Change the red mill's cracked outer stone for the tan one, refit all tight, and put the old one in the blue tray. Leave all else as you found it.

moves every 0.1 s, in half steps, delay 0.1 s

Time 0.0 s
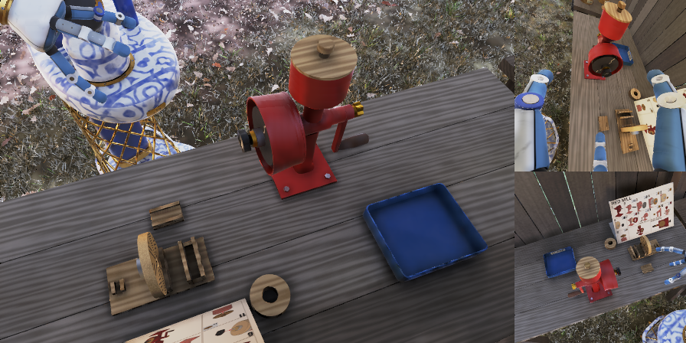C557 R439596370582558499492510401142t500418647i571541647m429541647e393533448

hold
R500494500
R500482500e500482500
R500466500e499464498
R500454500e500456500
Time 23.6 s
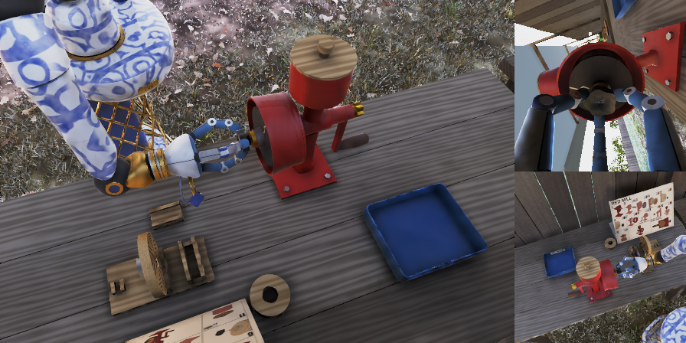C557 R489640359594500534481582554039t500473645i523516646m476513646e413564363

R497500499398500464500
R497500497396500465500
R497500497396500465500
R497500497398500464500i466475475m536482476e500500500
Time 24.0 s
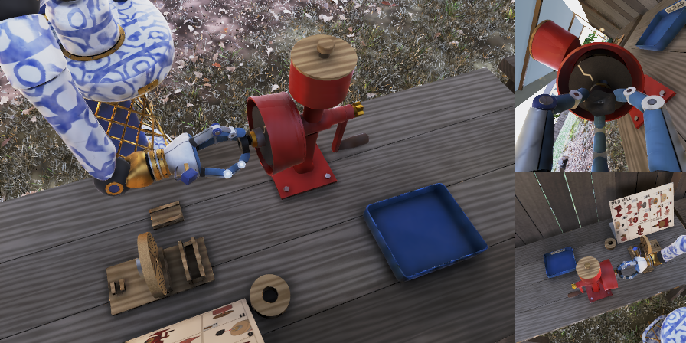C557 R489640359594500534507598480039t500473645i523516646m476513646e411565363

R497498497398500464500
R497498497398500464500
R497498497397500463500
R497498497396498463500
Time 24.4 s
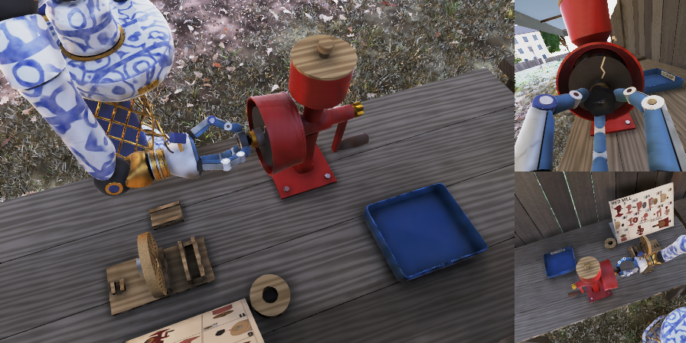C557 R489640359594500534529552420039t500473645i523516646m476513646e410565362

R497498497396500463500
R497498497398500464500
R497498497398500464500i467474475m537483476
R497498497397500463500e496498500
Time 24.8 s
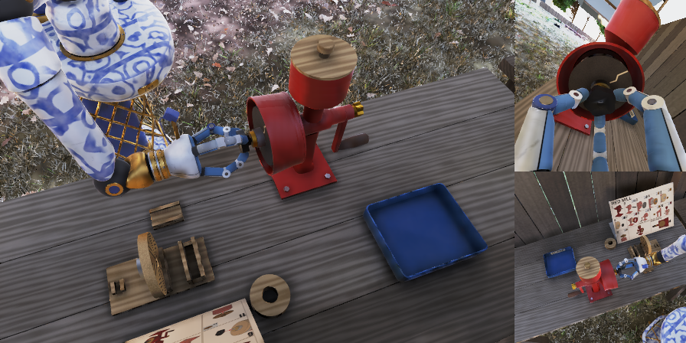C557 R489640358594500534533473409039t500472645i524516646m477513646e409565362

R496496500397500463500
R496496500398500464500
R496496500398500464500
R496498500400500464500
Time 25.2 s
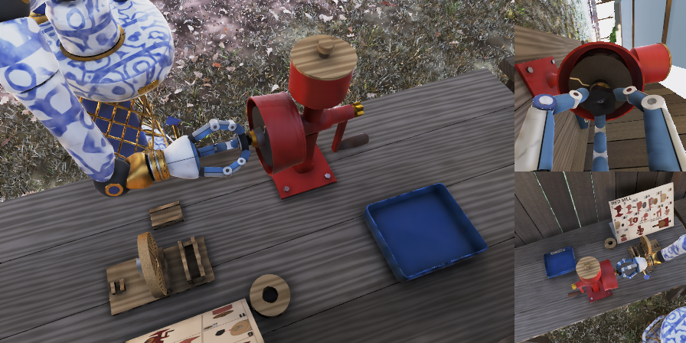C557 R489640358594500534519417448039t500472646i524515646m477513646e408565362

R496498500415500469500
R496498500433500477500
R494498500463500487500
R494498500488500496500
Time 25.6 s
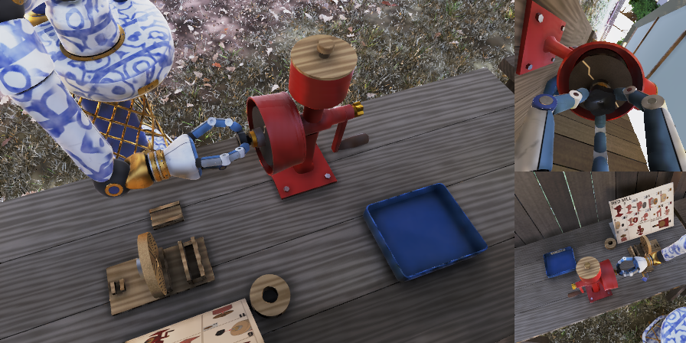C557 R489640358594500534498400504039t500472646i524515646m477513646e406566361

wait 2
Rt500516494i481486490m520491491
Rt500501500i499500500m501500500
R496500500503500501500t500499500i501500500m499500500
R496500501504500500500t500499500i501500500m499501500
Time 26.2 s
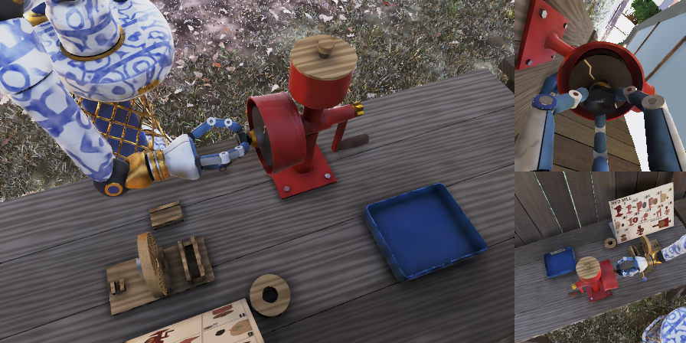C557 R489640358594500534498400505041t500471646i525515646m477513646e406566361

Rt500499499i501500499m499501499
R498498501507500502500t500498499i502501499m499501499
R500498500528500511500t500494500i505502500m495503500
R500500500552500518500t500493501m494504501e512496504
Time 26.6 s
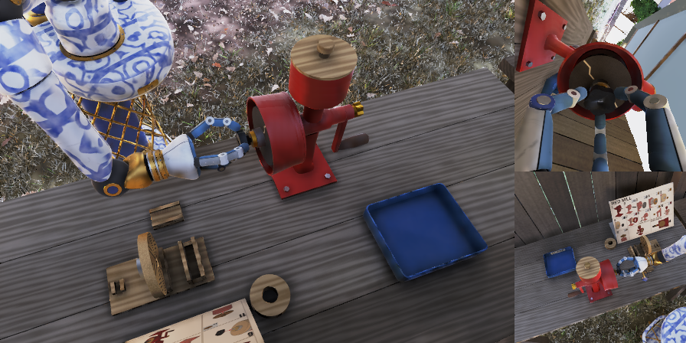C557 R489640358594500534500400499047t500468646i527516645m474515646e406566361

R500500500577500526500t500495501m495503501
R500500500594500532500t500499501
R500498500600500536500t500501500
R500500500602500536500
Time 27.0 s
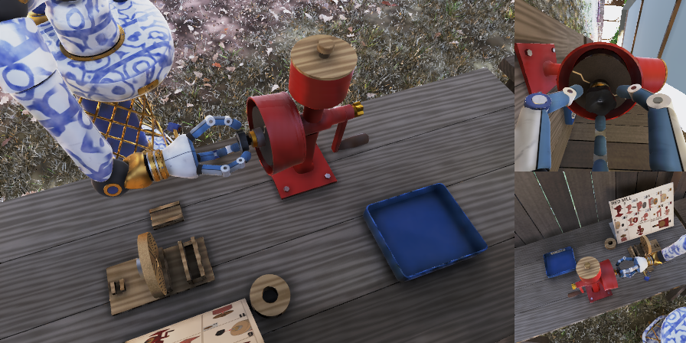C557 R489640358594500534520420443057t500463647i531518646m469518647e408565362

R500500500602500536500
R500500500603500537500i500500501
R501500502602500536500
R503500501604502535500
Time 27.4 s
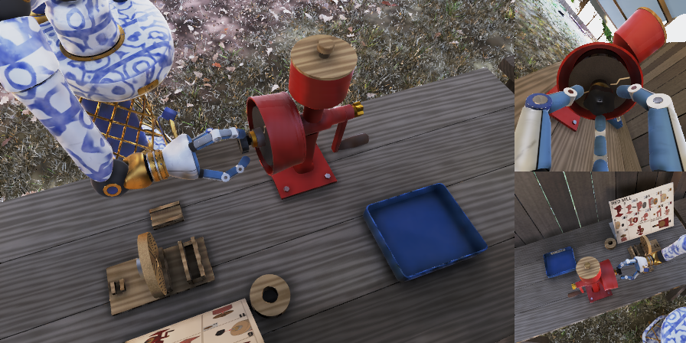C557 R489640358594500534533479408057t500464647i531518646m469518647e409565362

R502500499602502536500e512498504
R500498500602500536500
R500498500602500536500
R500498500602500536500
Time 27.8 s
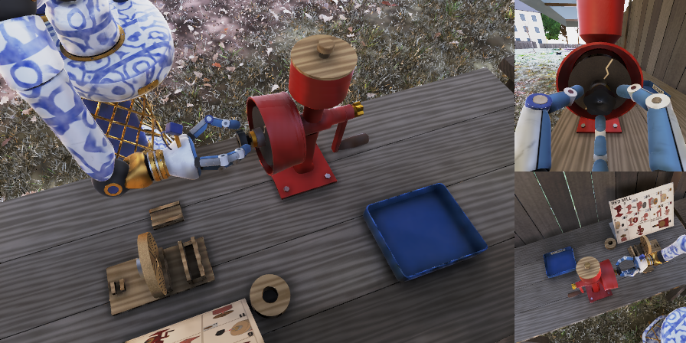C557 R489640358594500534528557423057t500464647i531518647m469518647e410565362

R500500500602500536500
R500500500603500537500
R500500500603500537500
R500500500603502537500
